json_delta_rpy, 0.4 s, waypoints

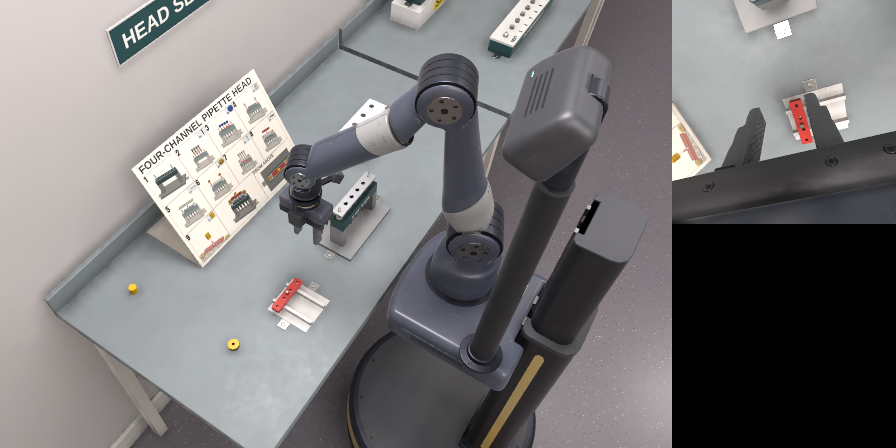R 390 136 149, 0 -1 -100, -100 0 0, 42. Base. Camera -111 793 1262, 33 -51 -79, -84 -55 1

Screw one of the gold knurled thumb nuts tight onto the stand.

{"arm": {"position": {"x": 12.2, "y": 138.8, "z": -39.3}, "rotation": {"roll": 0.4, "pitch": 0.0, "yaw": -0.1}}}
